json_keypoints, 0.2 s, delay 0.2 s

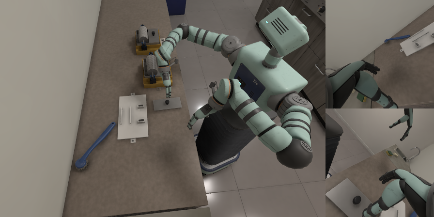R 446 -196 149, 0 0 -100, 26 97 0, 77, tips 13 -5 105, 18 85 105, 4 84 105. L 426 101 258, 0 1 -100, -99 -14 0, 81, tips 13 10 103, 18 -89 104, 3 -89 105. Base. Camera 712 388 950, -20 -50 -84, -92 39 -1
{"right": {"points": [446.8, -196.0, 269.4, 434.0, -242.8, 149.4, 458.9, -148.8, 149.5], "thumb": [12.7, -5.4, 104.5], "index": [17.9, 84.6, 105.0], "middle": [3.5, 84.3, 105.2]}, "left": {"points": [425.8, 99.9, 378.0, 375.8, 93.5, 258.0, 475.4, 107.9, 257.9], "thumb": [12.7, 10.3, 103.3], "index": [17.8, -89.0, 104.3], "middle": [3.4, -89.5, 105.3]}, "base": [0.0, 0.0, 0.000]}

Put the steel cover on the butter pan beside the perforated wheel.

{"right": {"points": [446.2, -194.3, 218.3, 436.3, -233.6, 98.3, 457.0, -155.0, 98.4], "thumb": [12.9, 2.4, 104.7], "index": [17.8, 73.5, 105.2], "middle": [3.6, 75.7, 105.2]}, "left": {"points": [425.9, 99.9, 378.1, 375.8, 93.3, 258.1, 475.4, 107.8, 258.0]}, "base": [-0.1, -0.2, 0.000]}
